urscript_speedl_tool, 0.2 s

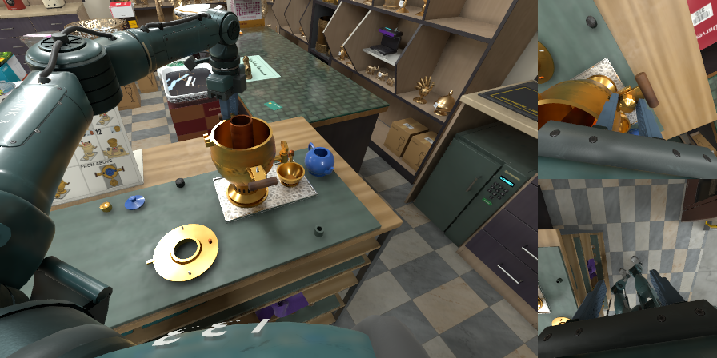R 386 233 85, 0 100 -1, 53 0 -85, 72. L -102 338 592, -2 100 1, 36 -1 93, 31. Base. Head 23 44. Camera 544, 0 70 72, 100 0 0

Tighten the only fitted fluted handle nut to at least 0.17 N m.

speedl(in_tool([0.000, 0.000, 0.000, 0.00, 0.00, 0.00]), a=5) # right
rq_move(89) # right
speedl(in_tool([0.002, 0.000, 0.002, 0.00, -0.01, -0.04]), a=5) # left
rq_move(183) # left
set_base([0.000, 0.000, 0.00])
set_head([0.00, 0.00])
